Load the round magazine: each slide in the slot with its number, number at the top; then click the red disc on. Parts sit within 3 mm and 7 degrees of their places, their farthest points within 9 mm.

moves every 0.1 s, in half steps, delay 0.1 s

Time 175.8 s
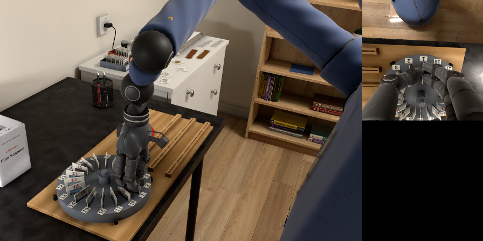C529 R481655441497600495458494409000t500490676i515510677m485510677e536529532

Rt500498500i500502500m500502500
Ri500502500m500502500
hold
hold
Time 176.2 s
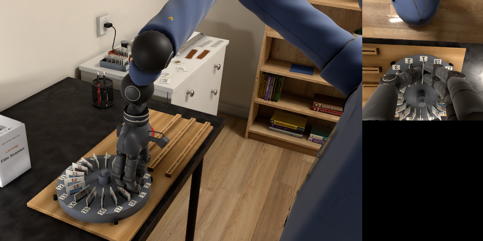C529 R481655441497600495458495409001t500488676i515511678m485512677e536529532

R499494498
R499488498m500499500
R501480497t500498500m500499500
R501474497i500501500m500500501
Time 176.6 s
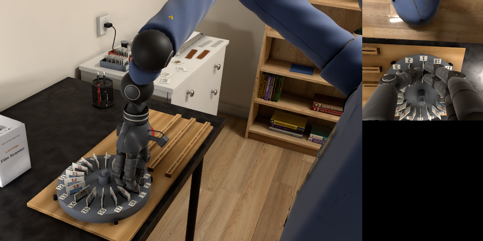C529 R481654441497600495458495409002t500488676i515512678m485513678e536529532

R499476498
R499480498m500501500e508486498
R501488497t500499500
hold
